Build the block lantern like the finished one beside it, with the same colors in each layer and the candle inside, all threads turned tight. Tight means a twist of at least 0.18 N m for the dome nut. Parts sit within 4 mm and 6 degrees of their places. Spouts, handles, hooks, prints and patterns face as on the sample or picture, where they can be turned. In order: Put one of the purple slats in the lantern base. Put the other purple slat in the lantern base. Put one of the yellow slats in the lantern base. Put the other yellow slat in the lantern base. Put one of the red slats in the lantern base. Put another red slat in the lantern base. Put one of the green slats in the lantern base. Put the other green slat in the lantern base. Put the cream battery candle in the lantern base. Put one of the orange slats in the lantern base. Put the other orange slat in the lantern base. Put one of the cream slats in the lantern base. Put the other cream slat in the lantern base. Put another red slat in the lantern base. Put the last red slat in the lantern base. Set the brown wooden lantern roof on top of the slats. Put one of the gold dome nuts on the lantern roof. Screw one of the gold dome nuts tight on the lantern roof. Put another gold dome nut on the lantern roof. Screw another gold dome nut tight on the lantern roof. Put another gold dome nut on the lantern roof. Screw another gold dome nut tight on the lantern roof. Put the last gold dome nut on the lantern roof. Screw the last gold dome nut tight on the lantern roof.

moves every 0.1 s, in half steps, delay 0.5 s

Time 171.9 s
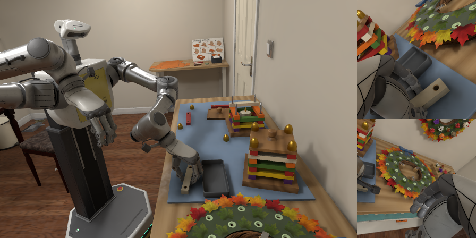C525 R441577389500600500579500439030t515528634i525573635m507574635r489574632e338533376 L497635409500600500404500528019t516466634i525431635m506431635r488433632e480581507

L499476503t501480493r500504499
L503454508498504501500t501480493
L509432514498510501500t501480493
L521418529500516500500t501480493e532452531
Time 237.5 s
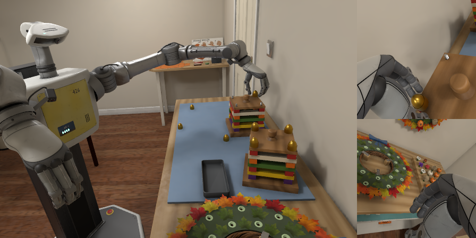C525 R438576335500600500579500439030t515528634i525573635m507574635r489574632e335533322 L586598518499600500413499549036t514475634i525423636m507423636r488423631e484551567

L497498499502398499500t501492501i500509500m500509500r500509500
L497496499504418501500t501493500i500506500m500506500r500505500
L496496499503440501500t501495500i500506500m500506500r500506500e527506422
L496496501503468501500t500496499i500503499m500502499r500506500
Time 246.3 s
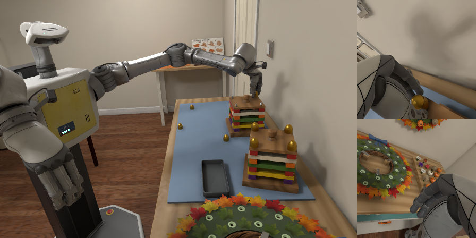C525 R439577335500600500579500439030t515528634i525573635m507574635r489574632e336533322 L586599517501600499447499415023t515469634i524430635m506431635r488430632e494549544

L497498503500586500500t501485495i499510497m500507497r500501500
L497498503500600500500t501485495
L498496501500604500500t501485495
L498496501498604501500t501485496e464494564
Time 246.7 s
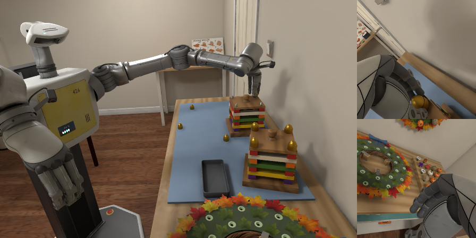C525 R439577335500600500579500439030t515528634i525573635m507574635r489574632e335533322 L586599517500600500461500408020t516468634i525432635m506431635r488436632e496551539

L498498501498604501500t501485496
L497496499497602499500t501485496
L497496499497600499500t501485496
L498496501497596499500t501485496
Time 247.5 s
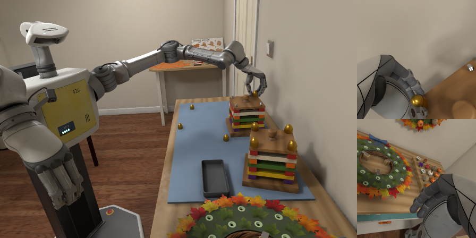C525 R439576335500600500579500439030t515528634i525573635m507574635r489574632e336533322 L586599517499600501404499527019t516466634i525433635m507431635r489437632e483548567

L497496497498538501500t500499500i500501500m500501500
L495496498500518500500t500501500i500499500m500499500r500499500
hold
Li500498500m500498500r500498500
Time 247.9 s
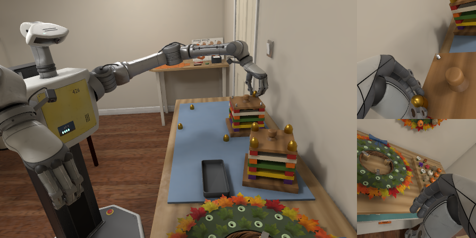C525 R439576335500600500579500439030t515528634i525573635m507574635r489574632e336533322 L586599517500600501442500581019t516467634i525433635m507432635r489437632e489553558

Lt500500499i500498500m500498500r500498500
L497498499t500503499i500495500m500495500r500495500
Lt499506500i500493500m500494500r500490500
Lt499507500r500490500
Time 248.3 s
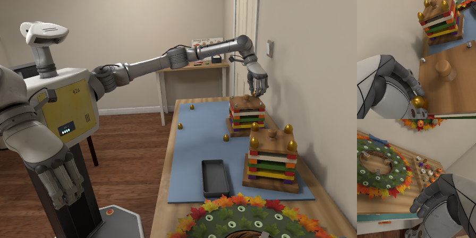C525 R439576335500600500579500439030t515528634i525573635m507574635r489574632e336533322 L586598517500600499463501593021t515469635i525433635m507431635r488437632e493554551

Lt499503500r500492500
L496498501500494500500
L496498501500480500500t500499500i500499500r500499500e490494525
L497498503502456499500
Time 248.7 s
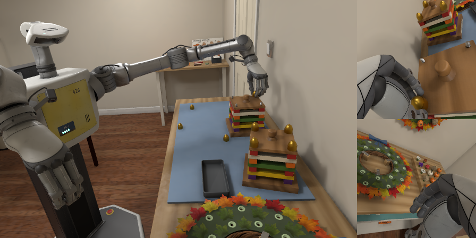C525 R439576335500600500579500439030t515528634i525573635m507574635r489574632e335533322 L586598517500600500463500593026t515471634i525430635m507428635r488434632e493554550

L497496503502428499500
L496498499499412498500e460470561
L495498498497408499500
L497498497497408499500
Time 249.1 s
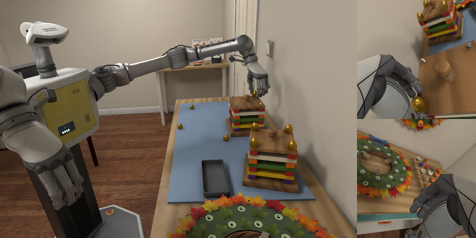C525 R439576335500600500579500439030t515528634i525573635m507574635r489574632e335533322 L586598517500600500462500592036t514476634i525424635m507424635r488423632e493554551

L499498498499402498500
L499498498501394497500
L497498499501392497500
L497496499502390499500m500501500r500501500e540500428
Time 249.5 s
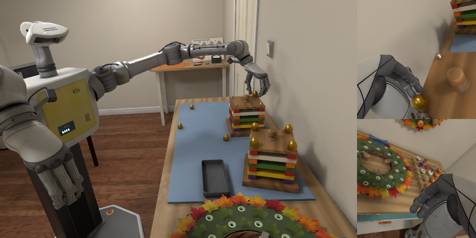C525 R438576335500600500579500439030t515528634i525573635m507574635r489574632e336533322 L586599518499600501418499558036t514475634i525423635m507424635r488423632e484547566

L498496501502388499500t501497500i500504500m500504500r500505500
L498496501502390499500t501493500i500507500m500508500r500508500
L497498499503404501500t502490500i500510500m500505500r500506500
L497498499503426501500t501492501i500505500m500505500r500506500
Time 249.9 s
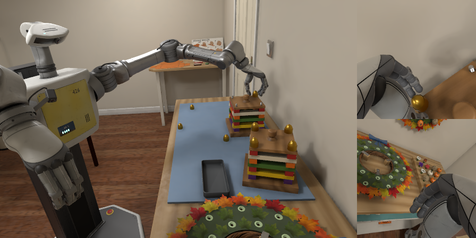C525 R439576335500600500579500439030t515528634i525573635m507574635r489574632e336533322 L586599517499600499401499487036t514475634i525423635m507424635r488423632e486547562

L496496499503456501500t500502500i500505500m500505500r500504500
Lt500497498i499502499m500502499r500505500
L495498504502512499500t501490497i499505498m500504498e499496504
L496498501502536499500t501484495i498508497m500505497
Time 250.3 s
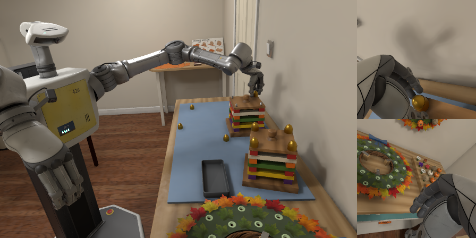C525 R439577335500600500579500439030t515528634i525573635m507574635r489574632e336533322 L586599518500600498441499419026t515471634i525429635m507429636r488429632e494548544

L496496501500564500500t501485496
L496498501500588500500t501485496i499509497m499506498r500501500
L496496501500600500500t501486496e463488586
L497496503498604501500t501486496m500506498
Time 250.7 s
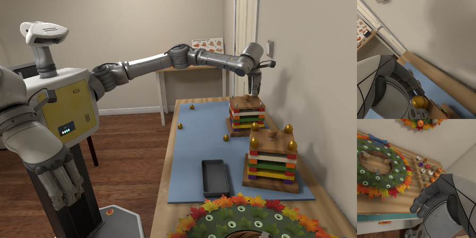C525 R439577335500600500579500439030t515528634i525573635m507574635r489574632e335533322 L586598517500600499465499406022t515469634i525433636m507431636r488434632e497550537

L496498501498604501500t500486496
L498498501498604501500t500486496
L498496501497600499500t500486496
L498496501497596499500t500486496
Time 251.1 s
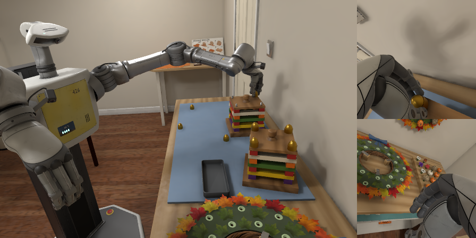C525 R438576335500600500579500439030t515528634i525573635m507574635r489574632e335533322 L586599517500600500429500430019t516467634i525433635m507431635r488436632e492548550

L498496501497594499500t500486496
L497496499497594499500t500486496
L498496501499590498500t500486496
L500496500500582500500t500486496
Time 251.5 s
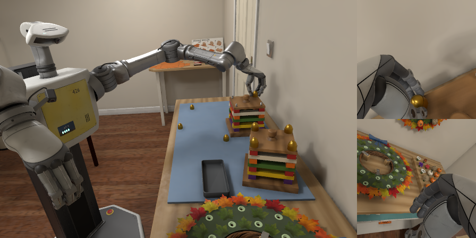C525 R438576335500600500579500439030t515528634i525573635m507574635r489574632e335533322 L586599517499600501400499499019t516467634i525433635m507431635r488437632e484546565

L497496499498566501500t500491498i499505499m500503499
L497496497498540501500t500498500i500501500m500501500
L497496499500520500500t500500499i500499500m500499500r500499500
L496498499500508500500t500500499
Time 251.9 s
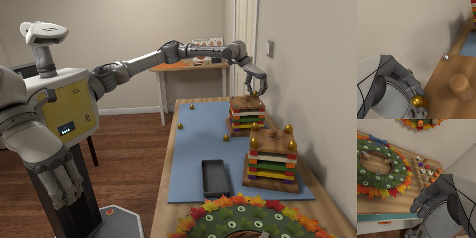C525 R439576335500600500579500439030t515528634i525573635m507574635r489574632e336533322 L586599517500600501428499570019t516467634i525433635m507432635r488437632e487551562

L496498499i500499500m500499500r500498500
Lt500501500i500499500m500498500r500498500
Lt499503500i500496500m500496500r500496500
Lt499506500i500493500m500493500r500491500
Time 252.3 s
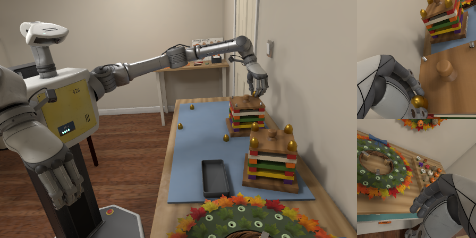C525 R439577335500600500579500439030t515528634i525573635m507574635r489574632e336533322 L586599517500600500461500592021t515469634i525433635m507431636r488437632e493553550

Lm500495500r500490500
Li500496501r500492500
hold
L496498499500488500500t500500501i500499500
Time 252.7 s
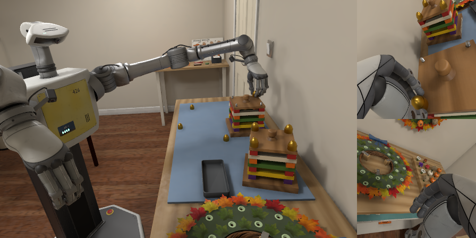C525 R439576335500600500579500439030t515528634i525573635m507574635r489574632e335533322 L586599517500600500463500593023t515470634i525432635m507430636r488435632e493554550

L498498501500470500500
L497498503500444500500
L496496501499420498500
L496496499499406498500
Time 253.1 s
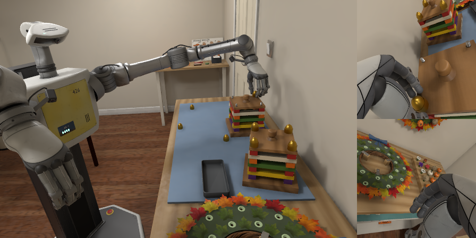C525 R439576335500600500579500439030t515528634i525573635m507574635r489574632e335533322 L586598517500600500463500593036t514475634i525424636m507424636r488424632e493554549

L495498498499404498500
L497498497499402498500
L499498496499400498500
L499498498501398497500e521498465
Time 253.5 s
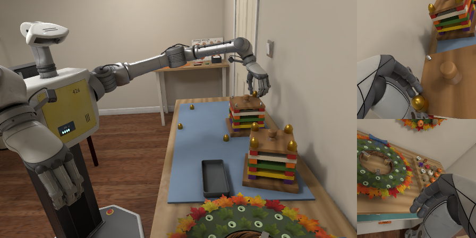C525 R439576335500600500579500439030t515528634i525573635m507574635r489574632e335533322 L586599518499600501437499577036t514475634i525424635m507424636r488423632e487551562

L500498500501398497500t500498500i500501500m500501500r500502500
L498496501502398499500t501495500i500504500m500505500r500505500
L498496501502398499500t501492500i500507500m500508500r500508500e544508412
L498498501503412501500t501494500i500510500m500506500
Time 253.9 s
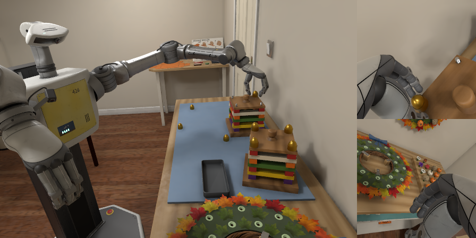C525 R438576335500600500579500439030t515528634i525573635m507574635r489574632e336533322 L586599517499600500403499525036t514475634i525424635m507424636r488423632e483548567

L497496499503434501500t501495500i500505500m500506500r500506500
L496496501503460501500t500499500i499501500m500501500r500505500
Lt501492498i499503499m500502499r500504500
L496498501502514499500t501485496i499507498m500504498
